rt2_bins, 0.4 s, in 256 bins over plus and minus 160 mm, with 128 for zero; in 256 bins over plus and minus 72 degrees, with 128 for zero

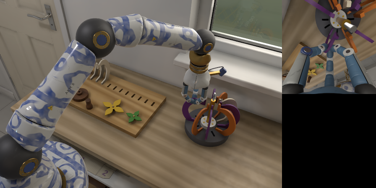R 594 -246 151, 5 1 -100, -97 -22 -5, 0, tips 0 -11 147, 5 5 145, -3 5 144. Base. Camera -85 -449 816, 62 39 -68, 52 -85 -2

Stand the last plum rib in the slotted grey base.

0 128 128 128 128 128 128 249 128 109 138 146 140 142 111 140 141 128 128 128
